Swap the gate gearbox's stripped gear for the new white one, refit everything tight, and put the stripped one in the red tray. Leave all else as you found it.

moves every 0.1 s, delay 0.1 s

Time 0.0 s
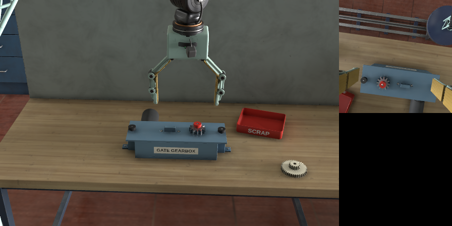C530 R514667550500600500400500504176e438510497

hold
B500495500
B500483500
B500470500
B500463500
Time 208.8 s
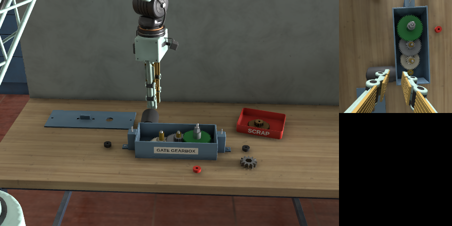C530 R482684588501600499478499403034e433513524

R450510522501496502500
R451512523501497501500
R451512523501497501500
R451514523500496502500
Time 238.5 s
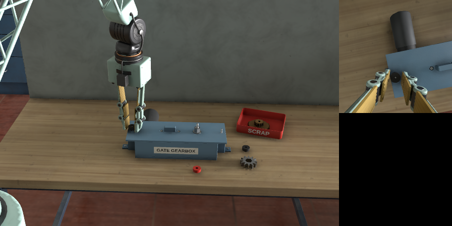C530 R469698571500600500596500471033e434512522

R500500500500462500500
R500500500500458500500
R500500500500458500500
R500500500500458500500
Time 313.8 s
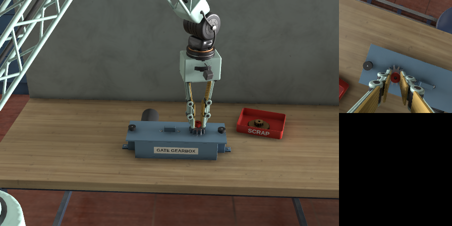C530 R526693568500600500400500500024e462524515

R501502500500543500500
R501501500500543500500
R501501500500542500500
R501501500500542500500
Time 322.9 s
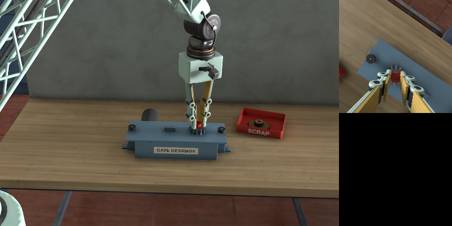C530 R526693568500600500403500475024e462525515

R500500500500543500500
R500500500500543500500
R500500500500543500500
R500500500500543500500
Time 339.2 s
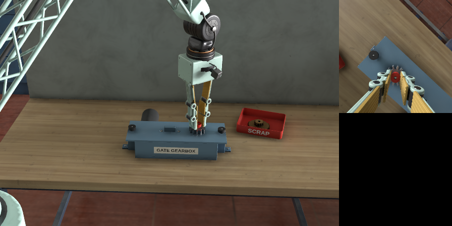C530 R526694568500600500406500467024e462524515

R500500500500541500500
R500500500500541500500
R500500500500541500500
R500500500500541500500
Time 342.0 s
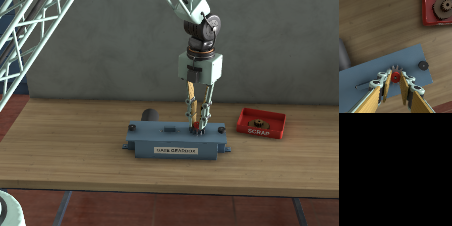C530 R526694568500600500580500440024e463525515

hold
hold
hold
hold
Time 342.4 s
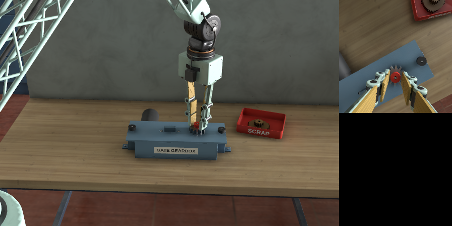C530 R526694568500600500577500437033e463525515

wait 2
R500500500500490500500
R500500500500479500500
R500500500500469500500
R500500500500462500500
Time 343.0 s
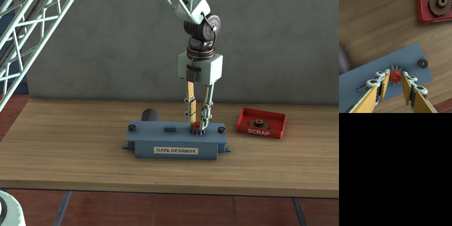C530 R526694568500600500589500453033e463525515

R500500500500459500500
R500500500500459500500
R500500500500460500500
R500500500500460500500
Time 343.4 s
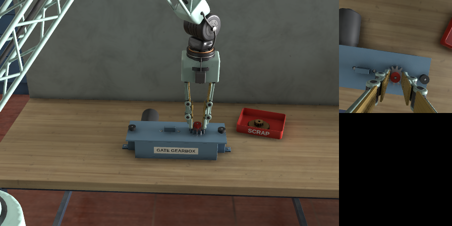C530 R526694568500600500598500518033e463525515

R500500500500459500500
R500500500500458500500
R500500500500458500500
R500500500500459500500
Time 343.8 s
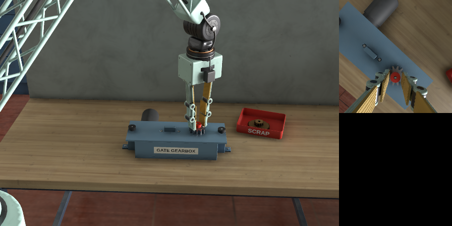C530 R526694568500600500575500566033e462525515

R500500500500459500500
R500500500500459500500
R500500500500459500500
R500500500500459500500
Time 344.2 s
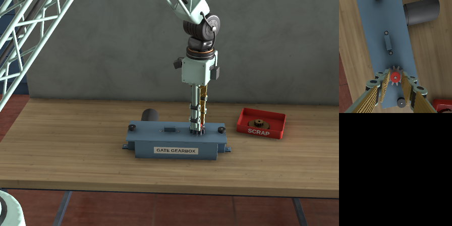C530 R526694568500600500517500599033e462525515

R500500500500458500500
R500500499500457500500
R500500499500457500500
R500500500500458500500
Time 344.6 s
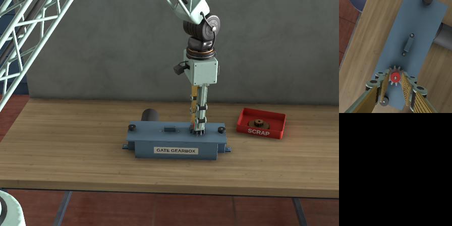C530 R526694568500600500463500593033e462524515

R500500501500458500500
R500500500500457500500
R500500500500457500500
R500500500500457500500
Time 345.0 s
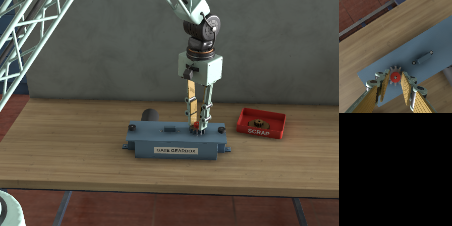C530 R526694568500600500416500554033e463525515

R500500500500458500500
R500500500500458500500
R500499500500457500500
R500500500500460500500
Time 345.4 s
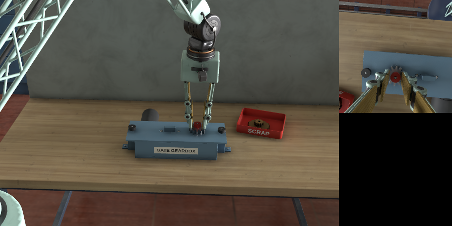C530 R526694568500600500401500486033e463525515

R500500500500467500500
R500500500500477500500
R500500500500489500500
hold
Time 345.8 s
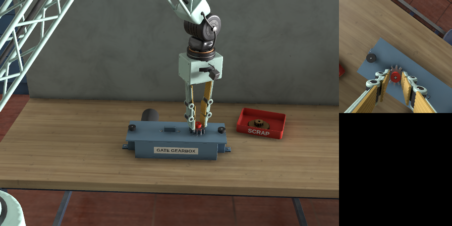C530 R526694568500600500412500453033e463525515

hold
R500500500500500500485
hold
hold
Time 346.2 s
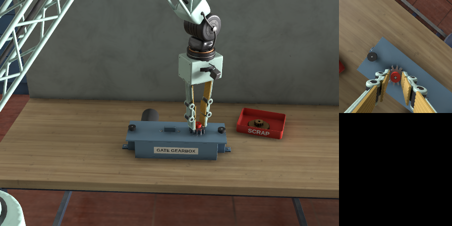C530 R526694568500600500412500452027e463525515

hold
hold
hold
R500500500500504500500
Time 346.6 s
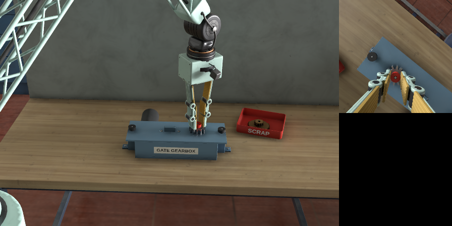C530 R526694568500600500412500452026e463525515

R500500500500513500490
R500500500500524500500
R500500500500534500500
R500500500500540500500
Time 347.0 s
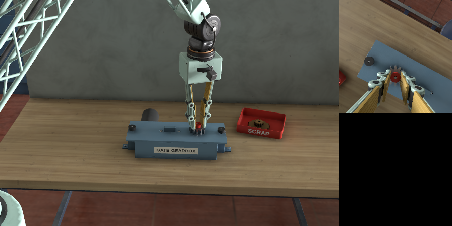C530 R526694568500600500402500483026e463525515

R500500500500542500500
R500500500500542500500
R500500500500543500500
R500500500500543500500
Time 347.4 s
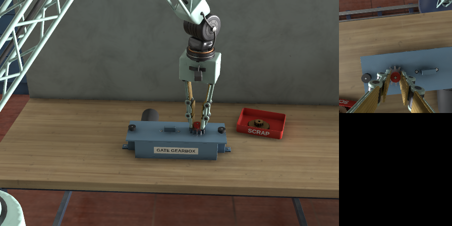C530 R526694568500600500410500543026e463525515

R500500500500543500500
R500500500500543500500
R500500500500542500500
R500500500500542500500
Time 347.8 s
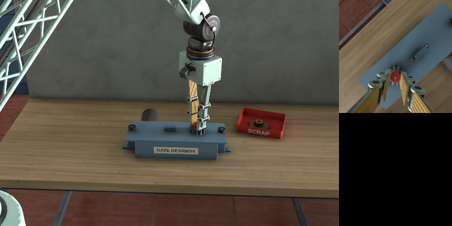C530 R526694568500600500453500588026e462525515

R500500500500543500500
R500500500500543500500
R500500500500542500500
R500500500500541500500
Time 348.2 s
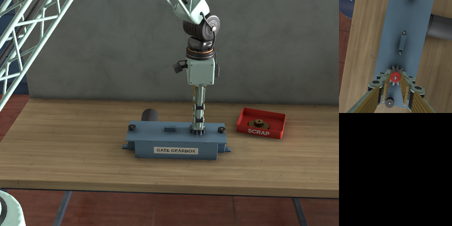C530 R526694568500600500513500599026e462525515

R500500500500541500500
R500500500500541500500
R500500500500541500500
R500500500500541500500
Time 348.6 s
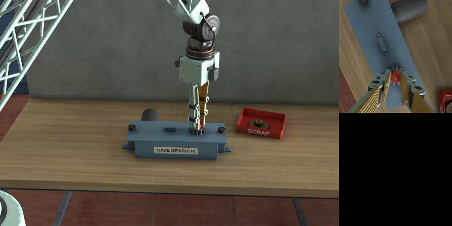C530 R526694568501600500567500574026e462525515

R500500500500540500500
R500500500500540501500
R500500500500541500500
R500500500500541500500
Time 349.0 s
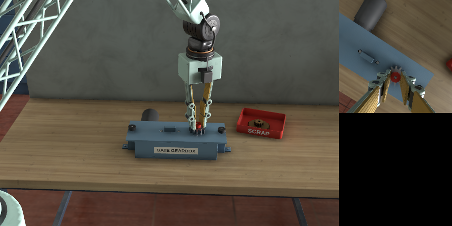C530 R526694568500600500599500516026e462525515

R500500500500541500500
R500500500501541500500
R500500500501542500500
R500500500500538500500
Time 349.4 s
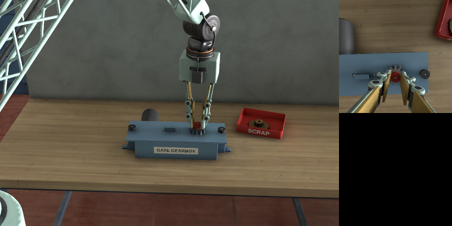C530 R526694568500600500593500464026e462525515

R500500500500531500510
R500500500500519500507
R500500500500508500500
hold
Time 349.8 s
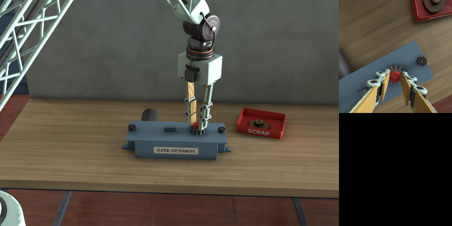C530 R526694568500600500578500437033e462525515

hold
hold
R500500500500490500500
R500500500500480500500
R500500500500469500500
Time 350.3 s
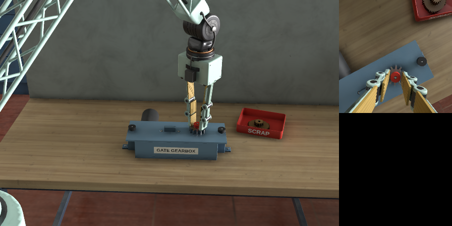C530 R526694568500600500583500444033e462525515

R500500500500462500500
R500500500500459500500
R500500500500458500500
R500500500500458500500
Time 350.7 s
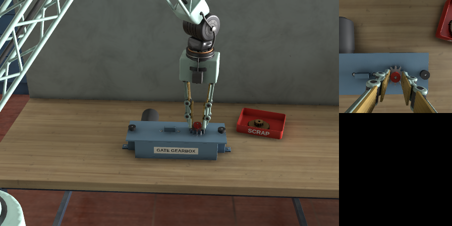C530 R526694568500600500600500496033e462525515

R500500500500458500500
R500500500500458500500
R500500500500458500500
R500500500500458500500
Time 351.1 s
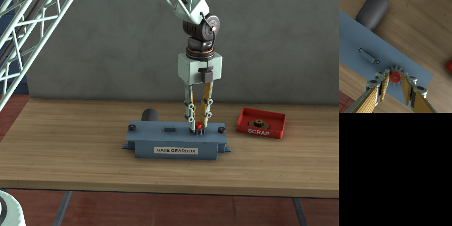C530 R526694568500600500584500555033e462525515

R500500500500458500500
R500500500500458500500
R500500500500458500500
R500500500499458500500
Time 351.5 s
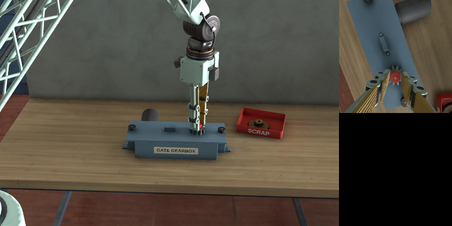C530 R526694568500600501536499593033e462524515

R500500500499458500500
R500500500500458500500
R500499500500458500500
R500499500500458500500
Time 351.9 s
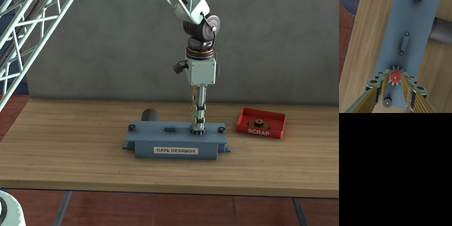C530 R526694568500600500475500597033e462525515

R500500500500458500500
R501500499500458500500
R500500500500458500500
R500500500500458500500
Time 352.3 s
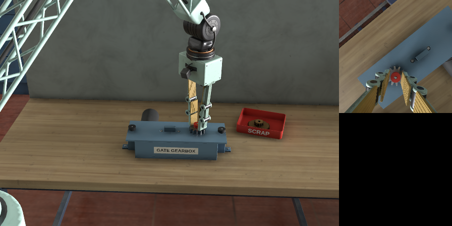C530 R526694568500600500424500564033e463525515

R500500500500458500500
R500500500500458500500
R500500500500458500500
R500500500500458500500
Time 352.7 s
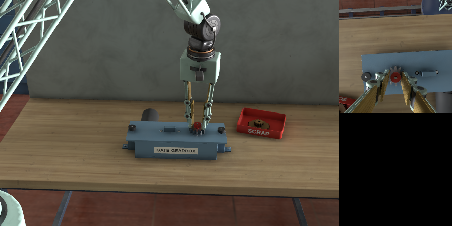C530 R526694568500600500400500508033e463525515

R500500500500460500500
R500500500500466500500
R500500500500474500500
R500500500500486500500
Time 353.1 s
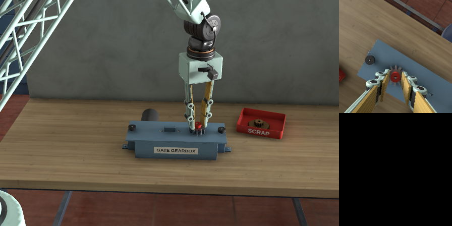C530 R526694568500600500411500455033e463525515

hold
hold
R500500500500500500485
hold
